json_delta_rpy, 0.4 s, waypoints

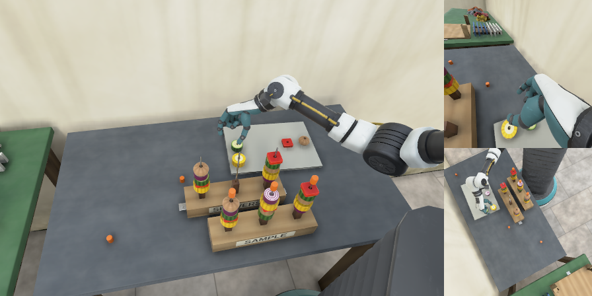R 584 -300 123, 2 48 -87, 100 -2 2, 34, tips 15 13 125, 15 80 125, 6 44 74, -10 40 66, -21 39 59. Base. Camera 327 265 791, 29 -58 -76, -87 -48 4

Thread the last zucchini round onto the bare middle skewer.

{"arm": {"position": {"x": -5.2, "y": -59.6, "z": -70.0}, "rotation": {"roll": 2.2, "pitch": 1.0, "yaw": -19.1}, "thumb": {"thumb_x": 0.2, "thumb_y": 0.3, "thumb_z": 0.0}, "index": {"index_x": 0.0, "index_y": 0.2, "index_z": 0.0}, "middle": {"middle_x": 0.0, "middle_y": 0.0, "middle_z": -0.1}, "little": {"little_x": 0.2, "little_y": 0.0, "little_z": 0.1}}}
